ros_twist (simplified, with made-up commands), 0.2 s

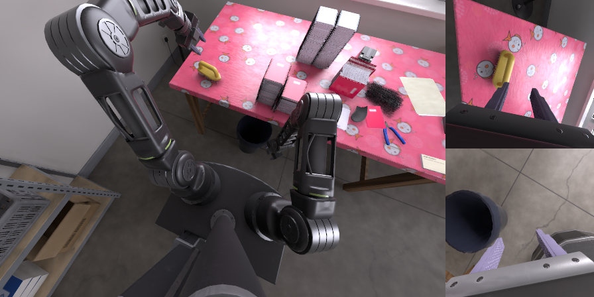R 449 -134 518, 17 0 -99, -70 -70 -12, 72. L 633 397 968, 57 -8 -82, 81 -11 57, 48. Camera 24 23 1450, 33 14 -93, 39 -92 0

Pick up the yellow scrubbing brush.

right_twist: {linear: {x: 0.003, y: 0.003, z: -0.087}, angular: {x: 0.00, y: 0.00, z: 0.00}}
right_gripper: {position: 0.072}
left_twist: {linear: {x: 0.003, y: -0.001, z: -0.088}, angular: {x: 0.00, y: 0.00, z: 0.00}}
left_gripper: {position: 0.048}
